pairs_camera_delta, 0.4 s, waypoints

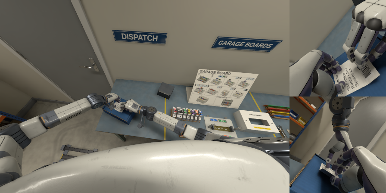R -158 84 725, -66 13 74, -64 -63 -45, 12, tips 16 32 124, 25 60 125, 7 59 124, -10 42 57, -22 41 52. L -223 58 760, 1 54 84, -47 75 -47, 26, tips 16 -29 123, 21 -69 125, 4 -70 125, -12 -72 121, -28 -74 109. Base. Head -8 57. Camera 761, 0 -55 -84

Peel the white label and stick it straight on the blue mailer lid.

R: position x=+0 y=+0 z=+0 grip=+21 thumb thumb_x=-1 thumb_y=-13 thumb_z=-1 index index_x=-1 index_y=+7 index_z=+0 middle middle_x=+0 middle_y=+7 middle_z=+1 ring ring_x=+0 ring_y=-2 ring_z=+5 little little_x=+1 little_y=-2 little_z=+6 | L: position x=-1 y=+4 z=+2 rotation rx=-0.1 ry=+0.0 rz=+0.1 grip=+9 thumb thumb_x=-1 thumb_y=+7 thumb_z=+1 index index_x=+0 index_y=-3 index_z=+0 middle middle_x=+0 middle_y=-1 middle_z=+0 little little_x=+0 little_y=+0 little_z=+0 | base forward=+0 left=+0 turn_left=+0.0 | head pan=+0.1 tilt=+0.0
